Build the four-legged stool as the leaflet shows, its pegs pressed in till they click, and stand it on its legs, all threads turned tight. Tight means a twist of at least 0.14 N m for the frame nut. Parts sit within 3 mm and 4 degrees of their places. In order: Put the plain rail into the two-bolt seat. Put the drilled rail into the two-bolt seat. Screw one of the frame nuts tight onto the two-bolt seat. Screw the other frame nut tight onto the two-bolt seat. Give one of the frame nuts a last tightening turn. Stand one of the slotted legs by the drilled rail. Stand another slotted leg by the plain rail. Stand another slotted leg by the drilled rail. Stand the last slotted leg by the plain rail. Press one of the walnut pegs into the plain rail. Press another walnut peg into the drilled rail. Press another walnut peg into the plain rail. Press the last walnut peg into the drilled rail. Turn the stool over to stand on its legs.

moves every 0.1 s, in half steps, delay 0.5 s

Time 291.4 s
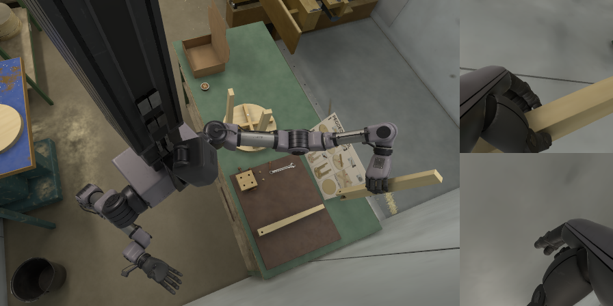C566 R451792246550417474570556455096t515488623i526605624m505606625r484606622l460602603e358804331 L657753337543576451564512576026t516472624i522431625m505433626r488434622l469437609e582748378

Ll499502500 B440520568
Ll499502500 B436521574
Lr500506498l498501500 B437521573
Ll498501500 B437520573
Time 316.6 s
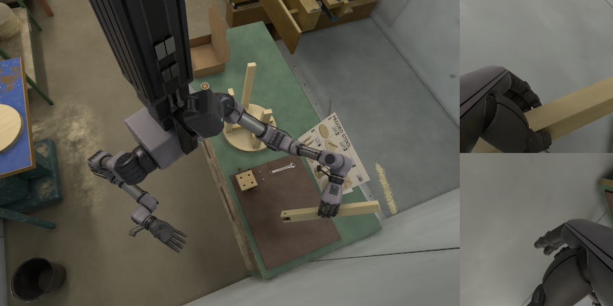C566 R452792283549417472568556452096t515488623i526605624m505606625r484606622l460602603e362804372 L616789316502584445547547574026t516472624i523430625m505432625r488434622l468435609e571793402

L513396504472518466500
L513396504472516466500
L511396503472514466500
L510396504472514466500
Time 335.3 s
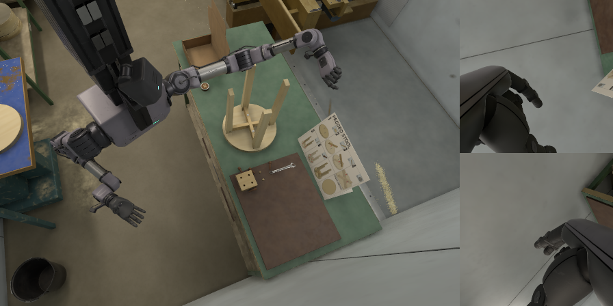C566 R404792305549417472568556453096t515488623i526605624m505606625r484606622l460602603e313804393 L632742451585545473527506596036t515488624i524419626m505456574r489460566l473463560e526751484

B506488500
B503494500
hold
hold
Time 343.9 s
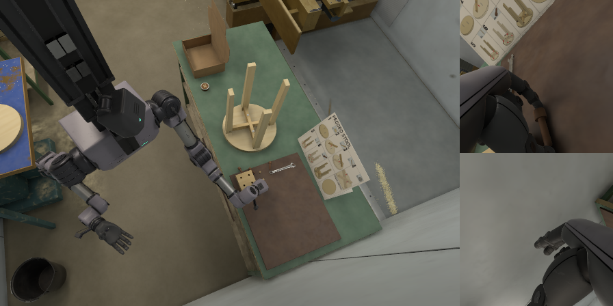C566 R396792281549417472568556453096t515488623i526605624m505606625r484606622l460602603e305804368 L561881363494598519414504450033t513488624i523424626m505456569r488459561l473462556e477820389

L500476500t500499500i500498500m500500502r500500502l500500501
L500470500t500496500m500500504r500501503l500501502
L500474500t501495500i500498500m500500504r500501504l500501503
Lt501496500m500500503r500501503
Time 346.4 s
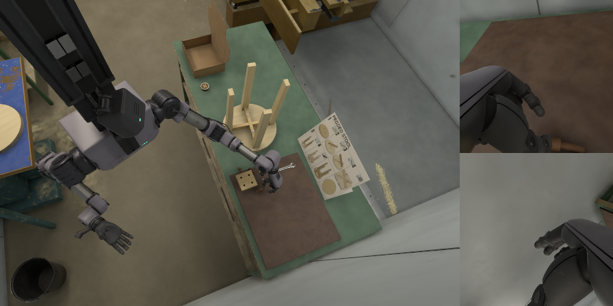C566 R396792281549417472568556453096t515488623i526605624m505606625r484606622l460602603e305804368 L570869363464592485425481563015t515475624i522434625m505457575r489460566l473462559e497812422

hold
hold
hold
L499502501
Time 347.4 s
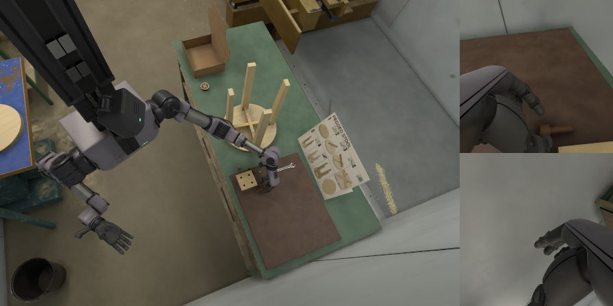C566 R396792281549417472568556453096t515488623i526605624m505606625r484606622l460602603e305804368 L566875366459588477443494582015t515475624i522432626m505456574r489460566l473462559e501809423

L501522499
hold
L500504500
hold
hold
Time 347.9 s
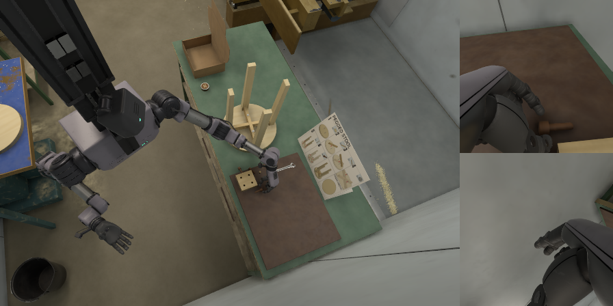C566 R396792281549417472568556453096t515488623i526605624m505606625r484606622l460602603e305804368 L566879366458588477443494582015t515475624i522432626m505456574r489460566l473462559e501809421

Lt500497500i500504500
Lt500495500i500506500
hold
Lt499495500i499506500
Lt499495500i499506500
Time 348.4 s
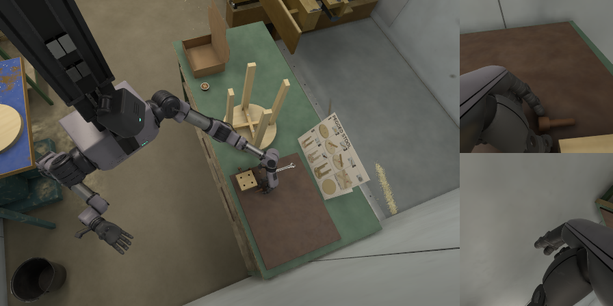C566 R396792281549417472568556453096t515488623i526605624m505606625r484606622l460602603e305804368 L566881365459588477443494582015t515475624i522432626m505456574r489460566l473462559e502808419

Lt499495500i499506500
Lt499498499i500502499
Lt500493498i500507497m500500499r500500499
Lt500487496i499511495m500500497r500500497l500500497
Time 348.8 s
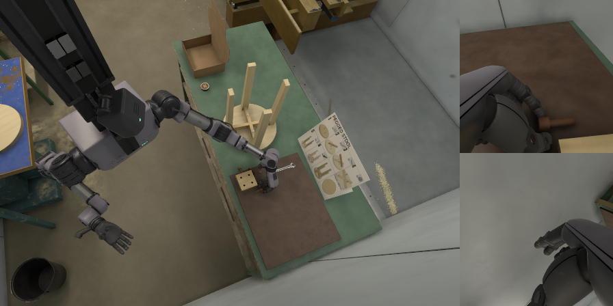C566 R396792281549417472568556453096t515488623i526605624m505606625r484606622l460602603e305804368 L566881365458588477443494582009t516471625i522438626m505456574r489460566l473462559e502808419

Lt501483495i499514494
Li499513495m500500497r500500497
Lt501485495m500500497r500500497l500500498
Lm500500497l500500498
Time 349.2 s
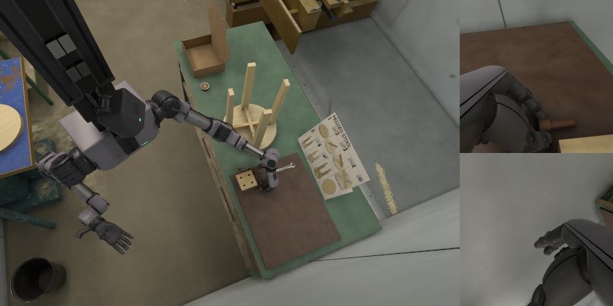C566 R396792281549417472568556453096t515488623i526605624m505606625r484606622l460602603e305804368 L566881365458588477443494582007t516471625i521442626m505456574r489460566l473462559e502808419

Lt502485496m500500497r500500497l500500498
Li499514495m500500497l500500498
L500482500m500500497r500499497l500499498
L500446500
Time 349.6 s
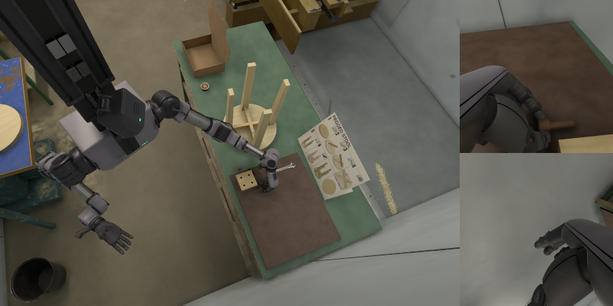C566 R396792281549417472568556453096t515488623i526605624m505606625r484606622l460602603e305804368 L566881365458588477443494582005t515469624i521443625m505456571r489460563l473462557e502808419

L493424510506508500500t503487496i499513495m500500497r500499498l500499498
L480424522513522499500t504486496i499514494r500499498
L467444535523536498500m500499498l500499498
L454468550531548498500r500499499
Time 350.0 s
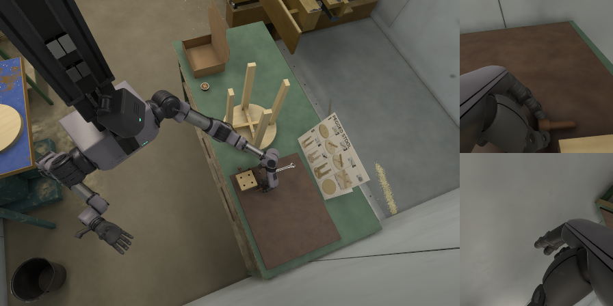C566 R396792281549417472568556453096t515488623i526605624m505606625r484606622l460602603e305804368 L566881365458588477443494582004t514469624i521443626m505456567r489460559l473462554e502808419

L447488560535554496500m500499499l500499499
L444496568537556495500
L440504573535558493500
L439510575534558495500
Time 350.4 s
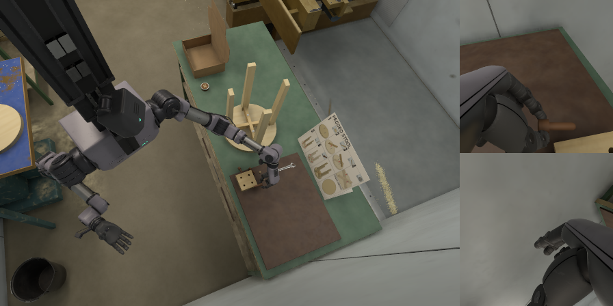C566 R396792281549417472568556453096t515488623i526605624m505606625r484606622l460602603e305804368 L563866369458590489452489587004t514469624i521443626m505456564r488458557l473461552e500808429

L437512584533560496500
L438510591530560496500
L439510595527558496500
L438512599525558498500
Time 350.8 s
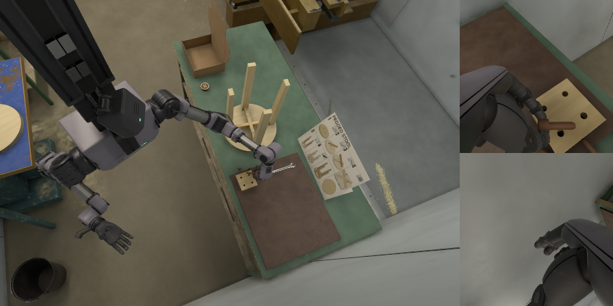C566 R396792281549417472568556453096t515488623i526605624m505606625r484606622l460602603e305804368 L552863384466590528488466593005t514469624i521443625m505455563r488458556l472460551e498809433

L439512601524556499500
L442514601523554498500
L446520597521550499500
L446530594520548500500
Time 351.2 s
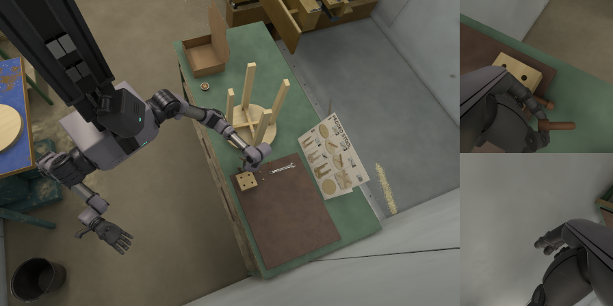C566 R396792281549417472568556453096t515488623i526605624m505606625r484606622l460602603e305804368 L539865404490581558525446580005t514469624i521443625m505455563r488458556l472460551e490813441

L458536574514534500500t505485495r500499500
L478536546506516500500t504490497i499510496
L493528524t504491498i499508497
L498514510t503493498i499506498m500500501l500500501
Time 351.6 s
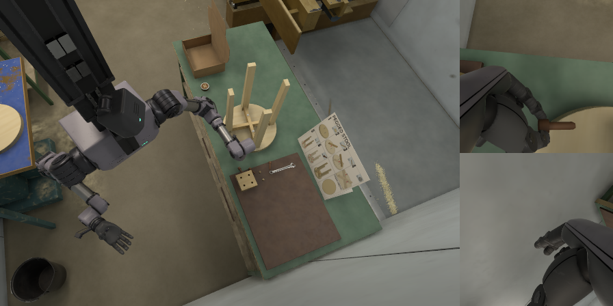C566 R396792281549417473568556453096t515488623i526605624m505606625r484606622l460602603e305804368 L527868426519570569551433553005t514469624i521443625m505455563r488458556l472460551e479812458

L499504501r500501501
Lm500500502
Lr500501502l500500501
hold
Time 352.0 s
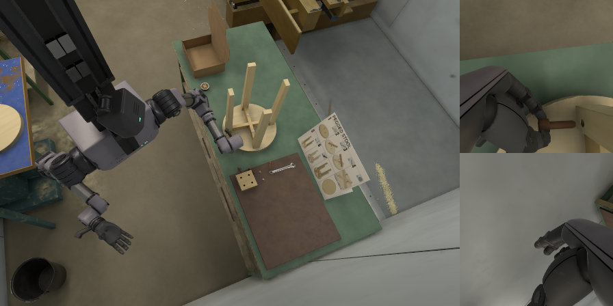C566 R396792281549417472568556453096t515488623i526605624m505606625r484606622l460602603e305804368 L520875440534564569561429536005t516469624i521442625m505455563r488457556l472460551e467809468

hold
L499500504504504501500
L498500507508506503500
L500502506t500493499
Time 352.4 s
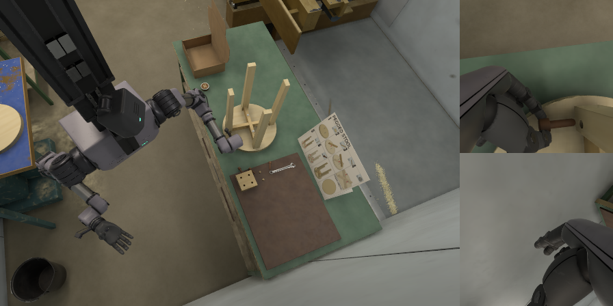C566 R396792281549417472568556453096t515488623i526605624m505606625r484606622l460602603e305804368 L520876441534564569561429536006t517469624i521442626m505455564r488458557l472460552e467810469

L500500503501502501500
L501498501500502500500
L500500500
hold
L499500501
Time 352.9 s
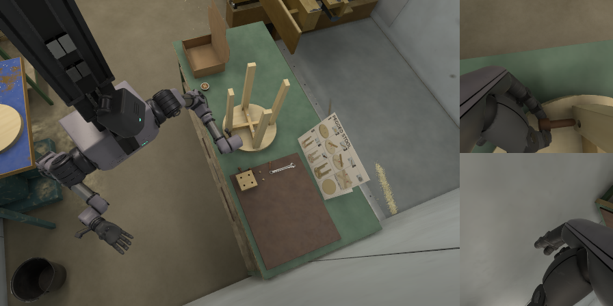C566 R396792281549417472568556453096t515488623i526605624m505606625r484606622l460602603e305804368 L520876442535562570563429532006t517469624i521442626m505455565r488458558l472460552e466811467

L499500504499502499500
L498500507
L497500508
L498500507
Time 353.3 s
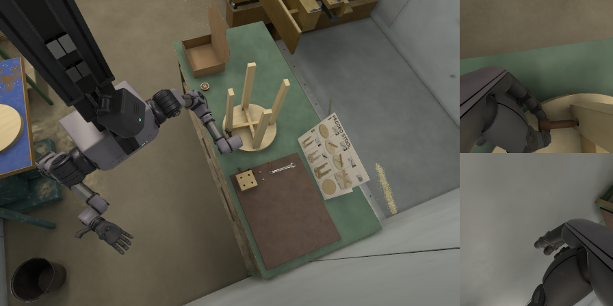C566 R396792281549417472568556453096t515488623i526605624m505606625r484606622l460602603e305804368 L520876442535562570563429531006t515469625i521442626m505455565r488458558l472460552e466811467

L498500507
L498500507
L500500503
hold
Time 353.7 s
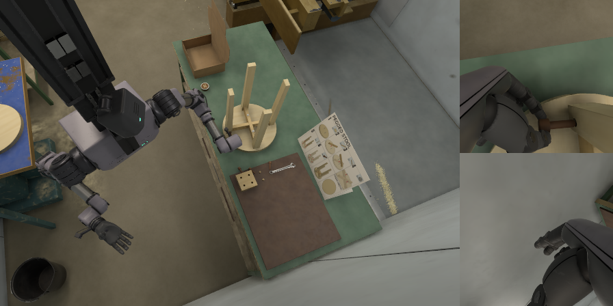C566 R396792281549417472568556453096t515488623i526605624m505606625r484606622l460602603e305804368 L520876443536562570563429531006t515469625i521442626m505455565r488458558l472460552e465810469

hold
L499498504
L497498508497500500500
L498500510
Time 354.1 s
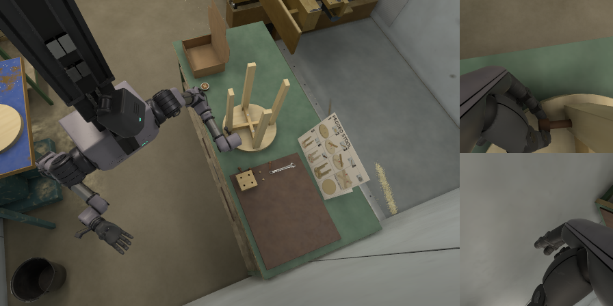C566 R396792281549417472568556453096t515488623i526605624m505606625r484606622l460602603e305804368 L519876445536562569563429531006t515469625i521442626m505455565r488458558l472460552e466808471

L498500510497500500500
hold
hold
hold
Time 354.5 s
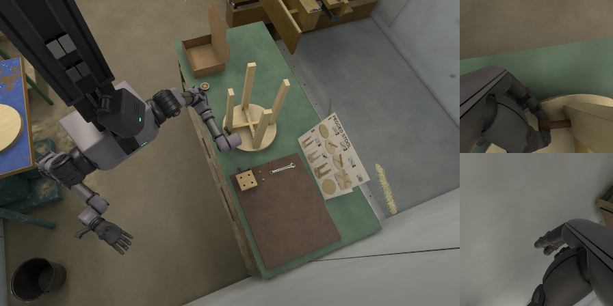C566 R396792281549417472568556453096t515488623i526605624m505606625r484606622l460602603e305804368 L519876445536562569563429531006t515469625i521442626m505455565r488458558l472460552e466808471

hold
hold
L500500503
hold
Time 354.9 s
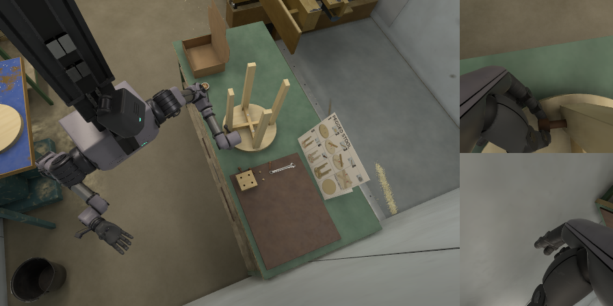C566 R396792281549417472568556453096t515488623i526605624m505606625r484606622l460602603e305804368 L519876446536563568563429532006t515469625i521442626m505455565r488458558l472460552e467804474

L500500503
Lt502493498m500501500
Lt502492498i499507498
hold
L500500503t501496499i499504499
L500500506t500501500i500501500m500499500
L499498504i500500499
L499496501t500501500i500499499
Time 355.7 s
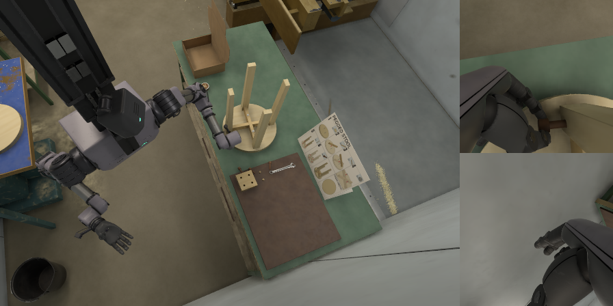C566 R396792281549417472568556453096t515488623i526605624m505606625r484606622l460602603e305804368 L519876446536564568563429533005t515469625i521442626m505456565r488458558l472460552e467804475

L500496497t500501500
L499496496t500501500i500499500
L499494493t500505500i500495500
L497492491t500507500i501491500m500501505r500501504l500501503
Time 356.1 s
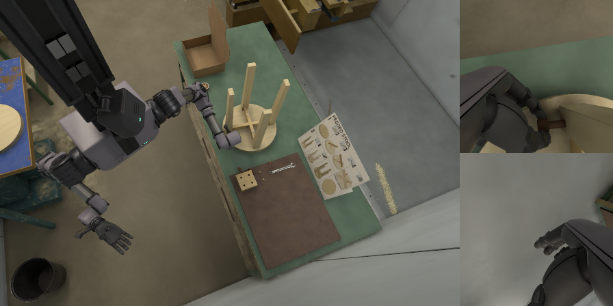C566 R396792281549417472568556453096t515488623i526605624m505606625r484606622l460602603e305804368 L519876447536563568563429532007t515470625i521441626m505455565r488458558l472460552e468804475

L499490487t500509500i501489500m500500506r500501505l501502505
L497488483t500510499i501488500m500500506r500502506l500502506
L495484480t500511499i501489500m500501505r500501504
L486480477t500511500i501489500r500501503
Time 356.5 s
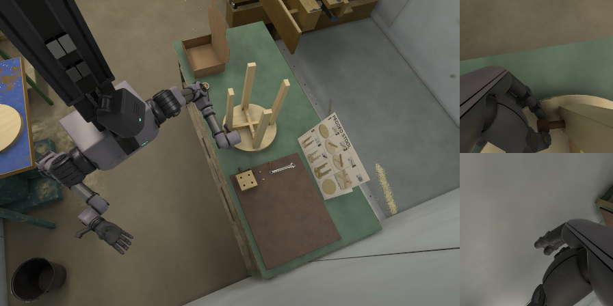C566 R396792281549417472568556453096t515488623i526605624m505606625r484606622l460602603e305804368 L518875447536563568563429532009t515471625i522440625m505455565r488458558l472460552e468803475

L476478478t500511500i501489500l500500501
L469476480t500511500i501489500m500500501
L475480485t500511500i501489500
L489492494500498500500t500511500i501489500
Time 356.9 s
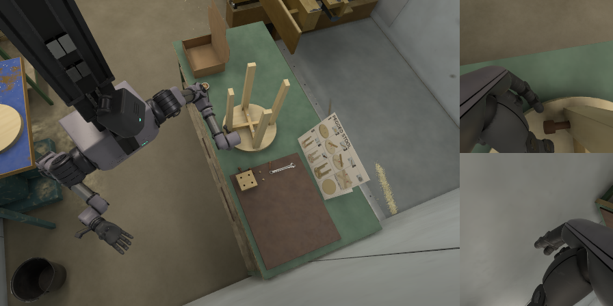C566 R396792281549417472568556453096t515488623i526605624m505606625r484606622l460602603e305804368 L518872443536563568563429532026t515482624i523426625m505455571r489460564l473462558e468804474

Lt500510500i501490500
Lt500506500
Lt500502500
hold
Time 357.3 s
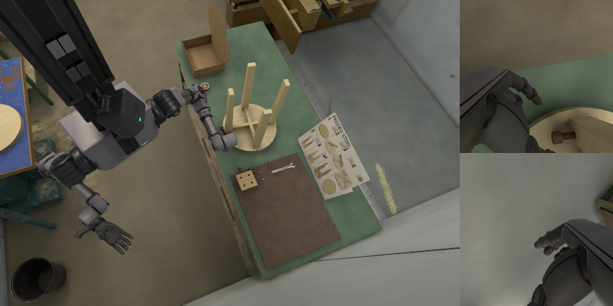C566 R396792281549417472568556453096t515488623i526605624m505606625r484606622l460602603e305804368 L513867439536564568563429533046t515496624i524412625m505457574r489460566l473462559e465806474

hold
L500500497
hold
hold
hold
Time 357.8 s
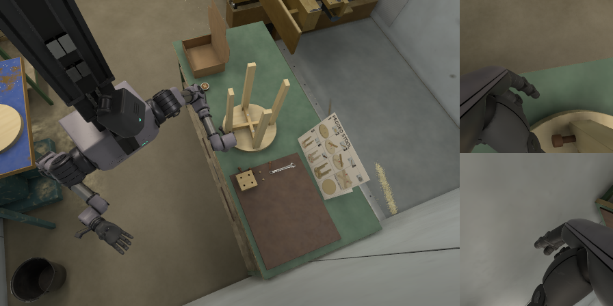C566 R396792281549417472568556453096t515488623i526605624m505606625r484606622l460602603e305804368 L512867438536564568562429533063t515507624i525400625m505457574r489460566l473462559e465806474

B501499500
B504491500
B510477500
B516464499
B519456499
B519457499
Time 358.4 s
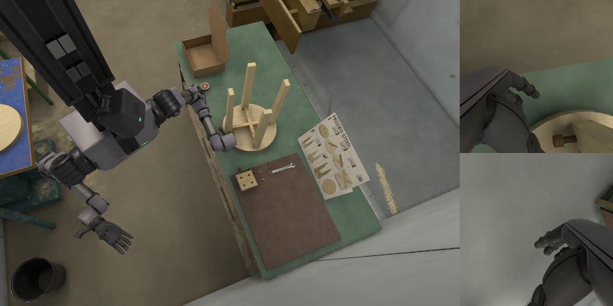C566 R396792281549417472568556453096t515488623i526605624m505606625r484606622l460602603e305804368 L512867438536564568562429533063t515507624i525400625m505457574r489460566l473462559e465807473

B515466499
B509479499
hold
hold
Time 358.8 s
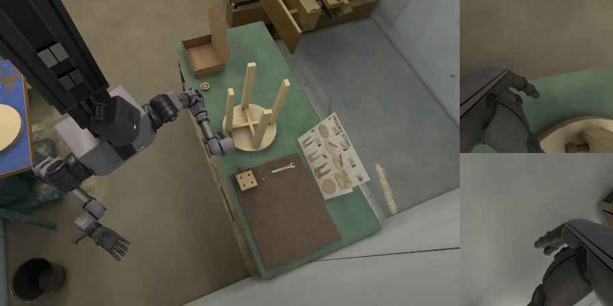C566 R392792272549417472568556453096t515488623i526605624m505606625r484606622l460602603e301804360 L508867429536564568562429533063t515507624i525400625m505457574r489460566l473462559e461806464

hold
hold
hold
hold
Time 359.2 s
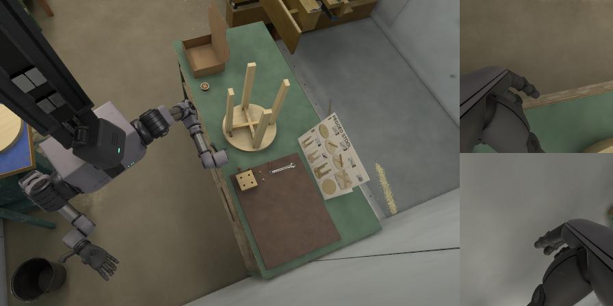C566 R384791256549417473568556453096t515488623i526605624m505606625r484606622l460602603e294804344 L501867412536564568563429533063t515507624i525400625m505457574r489460566l473462559e454807448

L500502520506518506500
L499504537513538513500
L498506544515544513500
L498506544515544513500
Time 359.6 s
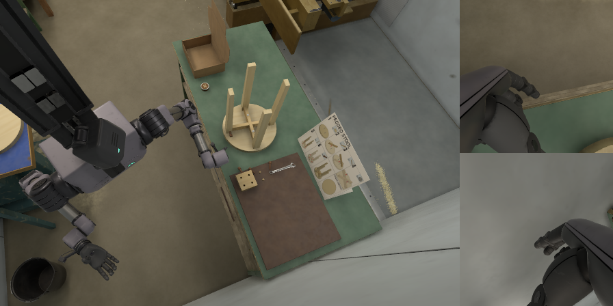C566 R385792257549417472568556453096t515488623i526605624m505606625r484606622l460602603e294804345 L502867414536564568563429533063t515507624i525400625m505457574r489460566l473462559e454807449

L498506544515544516500
L499504545515544516500
L501504544517542514500
L499504542518542516500
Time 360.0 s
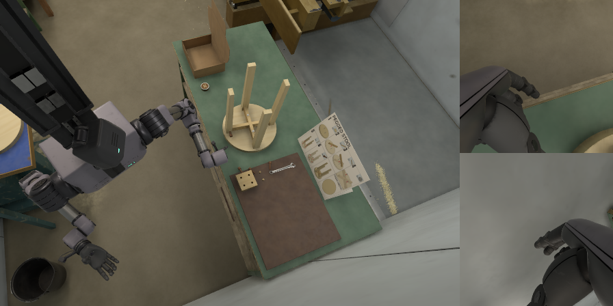C566 R385792257549417472568556453096t515488623i526605624m505606625r484606622l460602603e294804345 L502867418542562566569431521063t515507624i525400625m505457574r489460566l473462559e453806450

L498506541518544516500
L499504540517542514500
L501504541517542514500
L501504541520542514500
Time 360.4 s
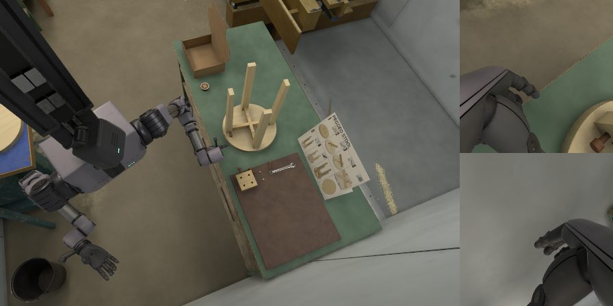C566 R385792257549417472568556453096t515488623i526605624m505606625r484606622l460602603e294804345 L502868427556561556578439488063t515507624i525400625m505457574r489460566l473462559e447805453

L501504538520542514500
L499504537518542516500
L501504538520540514500
L501504538520540514500
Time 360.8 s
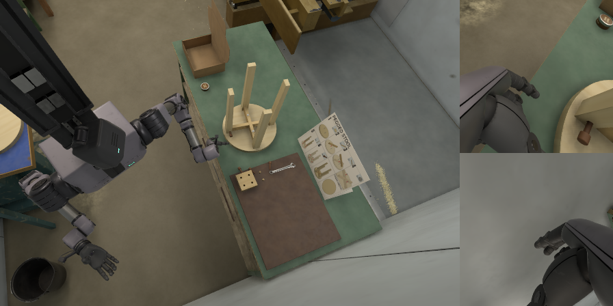C566 R385792257549417472568556453096t515488623i526605624m505606625r484606622l460602603e294804345 L503869435565562544575452455063t515507624i525400626m505457574r489460566l473462559e441803456

L499504534520540514500
L505504534520538514500
L517508529514528512500
L529510522510518507500
